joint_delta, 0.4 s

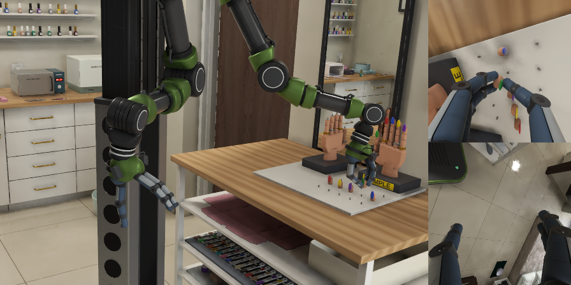R joints 86 -36 125 -10 -90 -86, 142 -372 141, 50 0 -87, 87 0 50, 126, tips 0 -75 146, 12 74 147, -12 74 147. L joints 16 21 57 9 -98 24, 563 357 60, 23 19 -95, -72 -62 -30, 7, tips 0 13 145, 12 -11 147, -12 -11 147. Torso joints 816. Base. Camera 708 -1375 637, -36 89 -27, 92 38 4

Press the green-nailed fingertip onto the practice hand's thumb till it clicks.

R499500500500500501500 L549459650409439267493t500489496i500509496m500508497 B500500500
